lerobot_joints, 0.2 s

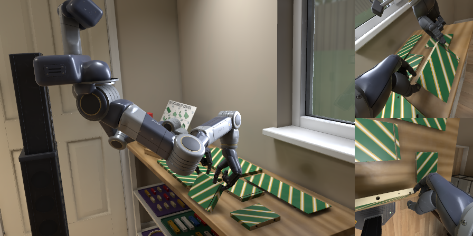R joints 33 60 -73 72 52 -107 68, 479 -195 862, -60 22 -77, 57 -57 -60, 12, tips 15 29 124, 15 68 126, 6 44 75, -10 41 66, -22 39 60. L joints 32 34 -75 93 34 -53 14, 487 -37 854, 2 -25 -97, -80 58 -17, 11, tips 13 -27 125, 15 -64 125, 6 -43 74, -10 -40 66, -21 -39 59. Torso joints 590. Base. Camera -3 -1159 1330, 32 93 -20, 94 -34 -6
{"right_j1.pos": 32.6, "right_j2.pos": 60.0, "right_j3.pos": -72.6, "right_j4.pos": 72.3, "right_j5.pos": 52.0, "right_j6.pos": -107.1, "right_j7.pos": 68.3, "right_grip.pos": 12, "right_thumb_x.pos": 14.8, "right_thumb_y.pos": 29.1, "right_thumb_z.pos": 124.3, "right_index_x.pos": 14.5, "right_index_y.pos": 67.7, "right_index_z.pos": 125.7, "right_middle_x.pos": 6.1, "right_middle_y.pos": 43.5, "right_middle_z.pos": 74.7, "right_ring_x.pos": -9.7, "right_ring_y.pos": 40.6, "right_ring_z.pos": 65.7, "right_little_x.pos": -21.5, "right_little_y.pos": 39.4, "right_little_z.pos": 59.6, "left_j1.pos": 32.2, "left_j2.pos": 34.2, "left_j3.pos": -74.9, "left_j4.pos": 93.3, "left_j5.pos": 34.4, "left_j6.pos": -53.3, "left_j7.pos": 13.6, "left_grip.pos": 12, "left_thumb_x.pos": 13.5, "left_thumb_y.pos": -27.3, "left_thumb_z.pos": 124.8, "left_index_x.pos": 15.4, "left_index_y.pos": -63.6, "left_index_z.pos": 125.0, "left_middle_x.pos": 6.2, "left_middle_y.pos": -43.5, "left_middle_z.pos": 74.1, "left_ring_x.pos": -9.8, "left_ring_y.pos": -39.9, "left_ring_z.pos": 65.6, "left_little_x.pos": -21.5, "left_little_y.pos": -39.4, "left_little_z.pos": 59.4, "t1.pos": 590.5, "forward.pos": 0.0, "left.pos": 0.0, "turn_left.pos": 0.0}

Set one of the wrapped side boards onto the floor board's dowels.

{"right_j1.pos": 39.5, "right_j2.pos": 56.5, "right_j3.pos": -74.9, "right_j4.pos": 85.3, "right_j5.pos": 47.7, "right_j6.pos": -105.2, "right_j7.pos": 72.8, "right_grip.pos": 0, "right_thumb_x.pos": 14.8, "right_thumb_y.pos": 29.2, "right_thumb_z.pos": 124.3, "right_index_x.pos": 15.5, "right_index_y.pos": 59.5, "right_index_z.pos": 123.8, "right_middle_x.pos": 6.0, "right_middle_y.pos": 43.3, "right_middle_z.pos": 74.6, "right_ring_x.pos": -9.7, "right_ring_y.pos": 40.6, "right_ring_z.pos": 65.8, "right_little_x.pos": -21.0, "right_little_y.pos": 39.3, "right_little_z.pos": 58.8, "left_j1.pos": 36.8, "left_j2.pos": 27.8, "left_j3.pos": -79.6, "left_j4.pos": 99.4, "left_j5.pos": 23.0, "left_j6.pos": -50.7, "left_j7.pos": 13.7, "left_grip.pos": 0, "left_thumb_x.pos": 19.5, "left_thumb_y.pos": -33.3, "left_thumb_z.pos": 123.8, "left_index_x.pos": 15.1, "left_index_y.pos": -63.5, "left_index_z.pos": 125.5, "left_middle_x.pos": 6.4, "left_middle_y.pos": -43.3, "left_middle_z.pos": 73.7, "left_ring_x.pos": -9.9, "left_ring_y.pos": -40.5, "left_ring_z.pos": 65.8, "left_little_x.pos": -21.1, "left_little_y.pos": -39.0, "left_little_z.pos": 59.1, "t1.pos": 591.3, "forward.pos": 0.0, "left.pos": 0.0, "turn_left.pos": 0.0}
